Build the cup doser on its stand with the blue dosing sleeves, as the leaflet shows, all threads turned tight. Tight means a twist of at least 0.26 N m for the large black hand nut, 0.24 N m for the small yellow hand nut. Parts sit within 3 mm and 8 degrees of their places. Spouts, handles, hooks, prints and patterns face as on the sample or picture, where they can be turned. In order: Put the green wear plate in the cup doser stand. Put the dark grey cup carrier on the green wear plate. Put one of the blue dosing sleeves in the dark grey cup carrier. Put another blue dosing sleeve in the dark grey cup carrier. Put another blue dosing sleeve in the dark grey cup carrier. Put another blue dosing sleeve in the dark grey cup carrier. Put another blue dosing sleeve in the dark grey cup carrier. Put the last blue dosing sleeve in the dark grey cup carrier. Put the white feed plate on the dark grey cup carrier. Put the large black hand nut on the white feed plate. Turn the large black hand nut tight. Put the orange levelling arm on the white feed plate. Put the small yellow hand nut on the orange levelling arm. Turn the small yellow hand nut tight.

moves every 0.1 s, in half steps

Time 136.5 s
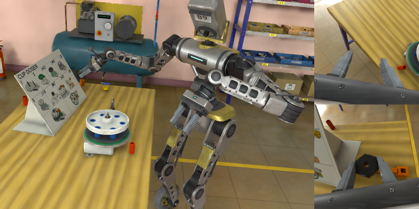C526 R403661661424562479473500596045e511646694 L531630478447574459439500579060e629608488

R570466414498484499500
R565466410498484499500
R561466406498484499500
R558466402500484500500
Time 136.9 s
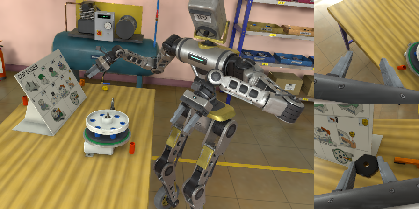C526 R416655645427562472464500593045e514648694 L531630478447574459439500579060e629608488

R554466401500484500500e475494499
R550468399500482500500
R548472399498482499500
R544472397498484499500
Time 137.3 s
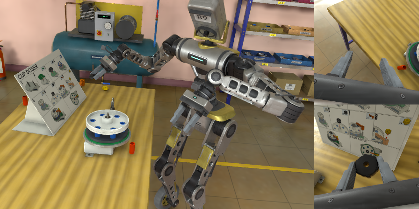C526 R429647622431562462452500588045e507647692 L531630478447574459439500579060e629608488

R541472396500484500500
R539472395500484500500
R540472393498484499500
R539474395498484499500
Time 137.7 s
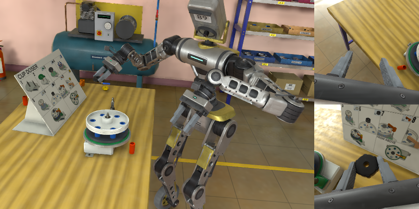C526 R437641599436562455442500582045e490642685 L531630478447574459439500579060e629608488

R535476393500482500500
R533478393500482500500
R532480390498482499500
R533480388498482499500
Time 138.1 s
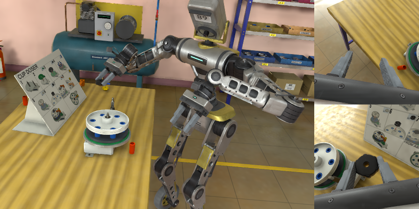C526 R444637580441562448434500575045e476642667 L531630478447574459439500579060e629608488

R533482388500482500500
R533484388500484500500
R531488388500484500500
R530494389500482500500
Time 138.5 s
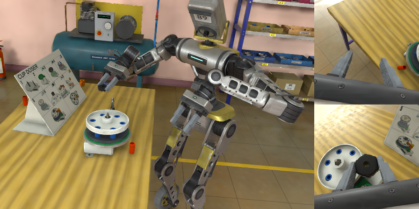C526 R452634553448562441425500566045e471644642 L531630478447574459439500579060e629608488

R532502390498482499500
R533512395497482501500
R530530411498484499500
R524542432500488500500
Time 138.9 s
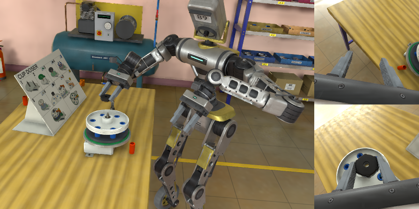C526 R459636531456562435417500556045e473644626 L531630478447574459439500579060e629608488

R517540457498490499500
R509530476498494499500
R504518491
hold
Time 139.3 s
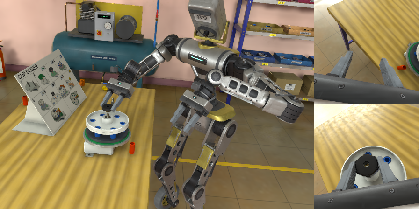C526 R461643525459562433414500552045e476646623 L531630478447574459439500579060e629608488

hold
hold
hold
R499506502
R499514502
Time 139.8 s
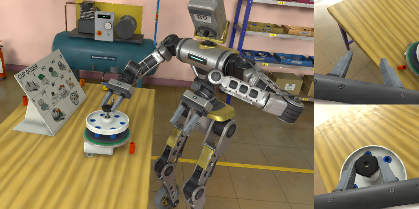C526 R461643525459562432414500552045e476647624 L531630478447574459439500579060e629608488

R500518500499498502500
R500520500
R500518500
R500520500
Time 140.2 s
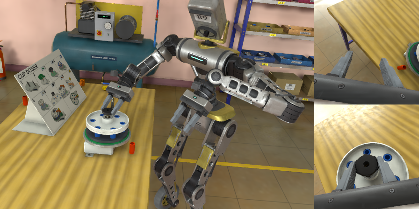C526 R461647525459561432414500551045e477648626 L531630478447574459439500579060e629608488

hold
hold
hold
R500508500501500498513
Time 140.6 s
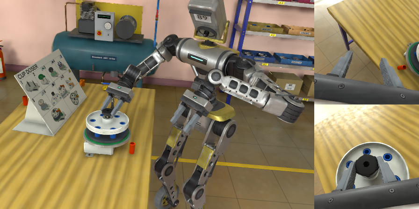C526 R461648525459561432414500551048e477648626 L532630478447574459439500579060e629608488

hold
R498502499500500500500
R500498500
R500498500503500499500
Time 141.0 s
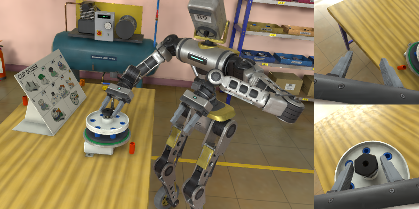C526 R461649525460562432414500551058e477648626 L531630478447574459439500579060e629608488

R500498500509500495500
R500498500516500491500
R500498500523500485500
R500498500529500481500
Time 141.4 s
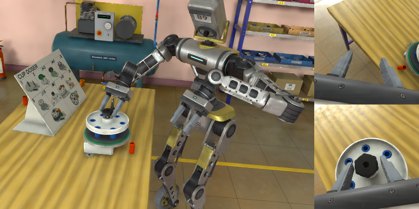C526 R461648525465573441414500551058e475645621 L531630478447574459439500579060e629608488

R502498501531500480500e483456455
R502500501531500482500e479448462
R501502503531500482500e479444466
R501502503531500482500e483444466
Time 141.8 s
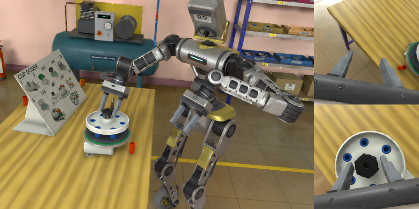C526 R462649526476589460414500551058e471635612 L531630478447574459439500579060e629608488

R503502503529500481500e488446465
R501504503529502481500
R501504503531500480500e501450460
R503502503531500480500
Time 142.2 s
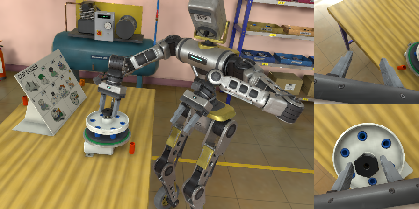C526 R462649526488597479414500551058e470624604 L531630478447574459439500579060e629608488

R501502503531500482500e507446460
R501502503526500484500
R499500502520500488500e508462473
R501502503513478494500
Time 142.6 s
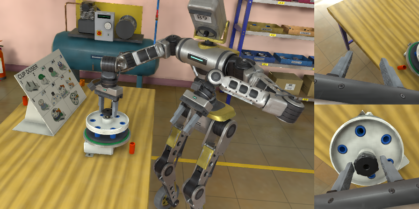C526 R462650527499600498414500551058e472614597 L531630478447574459439500579060e629608488

R500500500505438498500
R500500500501408498500
R500500500500398500500
R500500500499396502500
